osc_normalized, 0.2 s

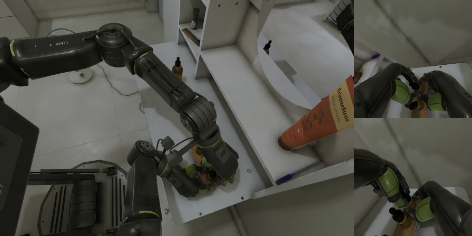R 571 -64 39, 87 14 -48, 15 -99 -1, 7, tips 16 32 123, 15 64 125, 7 45 63, -10 43 56, -22 42 51. L 577 -64 73, 0 0 -100, -63 78 0, 27, tips 15 -26 124, 23 -68 125, 6 -68 126, -9 -40 64, -21 -39 58. Base. Camera 428 -161 594, 13 50 -86, 98 -19 4

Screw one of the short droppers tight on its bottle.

[0.000, 0.000, 0.000, 0.000, 0.000, 0.000, 1.00, 0.000, 0.000, 0.000, 0.000, 0.000, 0.000, 0.000, 0.000, 0.000, 0.000, 0.000, 0.000, 0.000, 0.000, 0.000, 0.000, 0.000, 0.000, 0.002, 0.003, 0.462, 0.44, 0.000, 0.000, 0.000, 0.000, 0.000, 0.000, 0.000, 0.000, 0.000, 0.000, 0.002, 0.006, 0.000, -0.001, 0.008, 0.000, 0.000, 0.000]
